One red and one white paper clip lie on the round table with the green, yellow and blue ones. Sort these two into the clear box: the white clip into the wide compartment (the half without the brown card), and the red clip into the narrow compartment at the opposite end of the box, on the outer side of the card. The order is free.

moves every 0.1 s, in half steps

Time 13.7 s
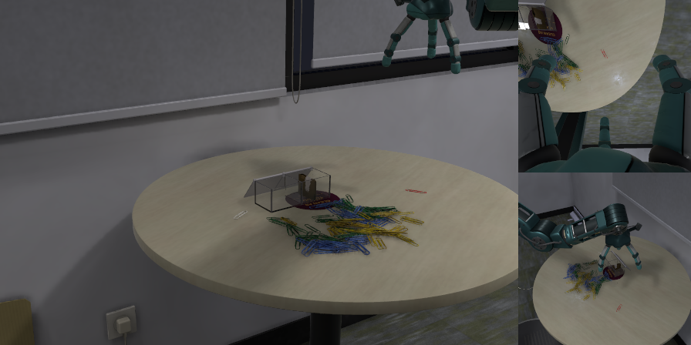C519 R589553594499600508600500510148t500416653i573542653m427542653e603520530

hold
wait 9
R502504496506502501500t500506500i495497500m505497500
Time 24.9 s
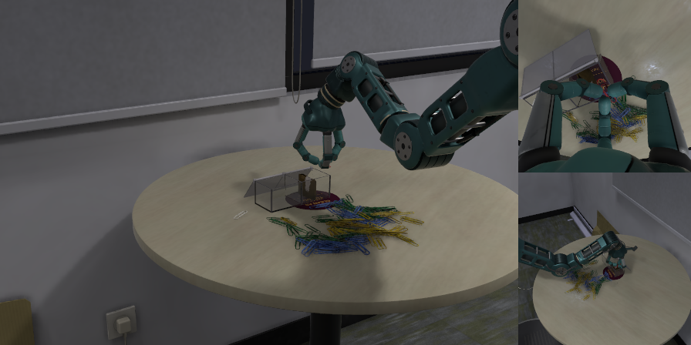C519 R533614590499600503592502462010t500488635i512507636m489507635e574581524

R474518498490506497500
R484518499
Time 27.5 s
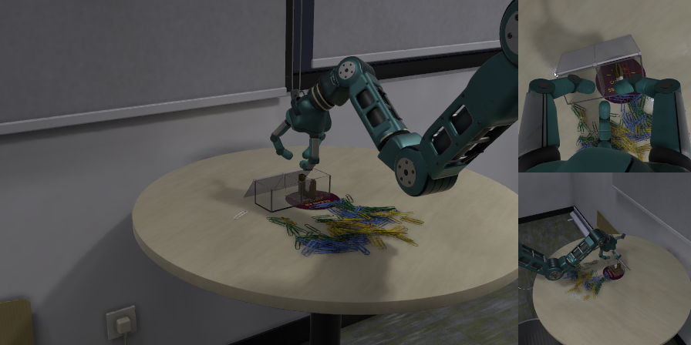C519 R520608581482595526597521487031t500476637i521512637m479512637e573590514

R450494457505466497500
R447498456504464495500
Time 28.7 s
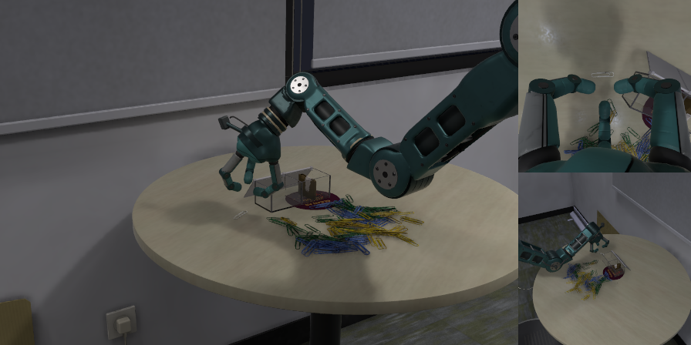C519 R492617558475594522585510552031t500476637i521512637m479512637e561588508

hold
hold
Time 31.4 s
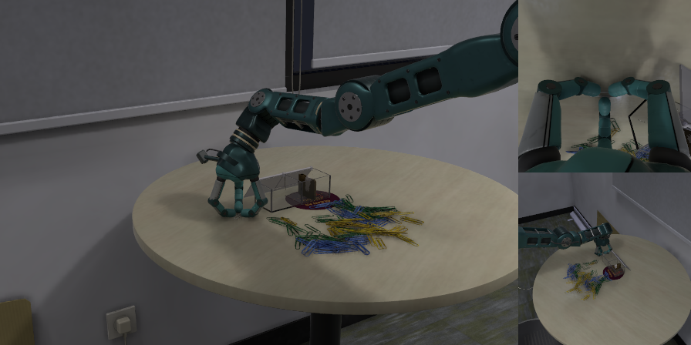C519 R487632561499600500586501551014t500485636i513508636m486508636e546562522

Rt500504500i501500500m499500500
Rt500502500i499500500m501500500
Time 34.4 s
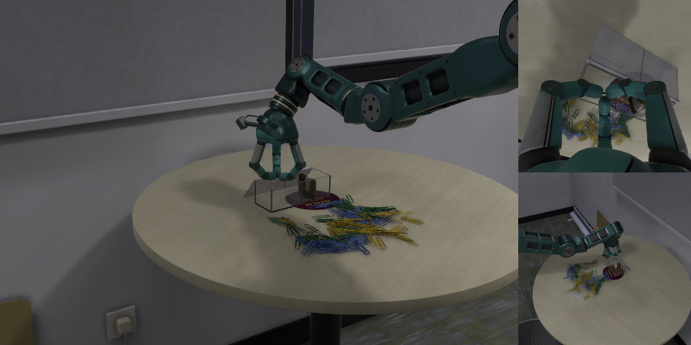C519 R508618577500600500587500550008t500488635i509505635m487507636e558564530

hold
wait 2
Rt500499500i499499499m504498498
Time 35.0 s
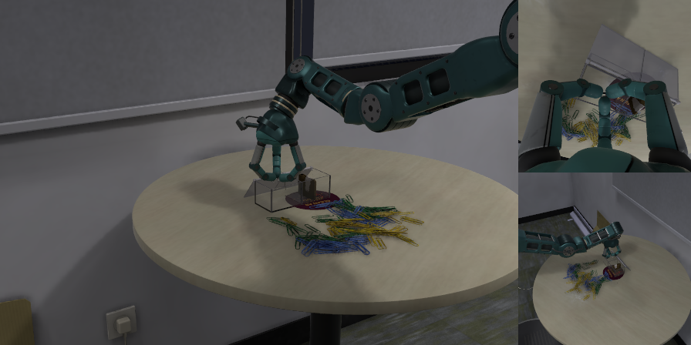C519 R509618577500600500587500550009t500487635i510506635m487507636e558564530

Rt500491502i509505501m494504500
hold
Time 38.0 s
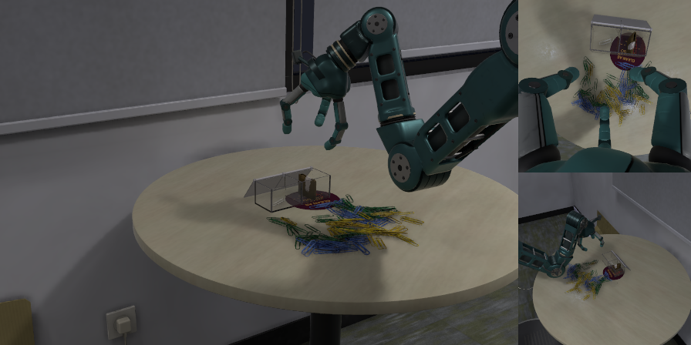C519 R526583555480595525597515519084t500449652i543525652m456525652e570588515

done
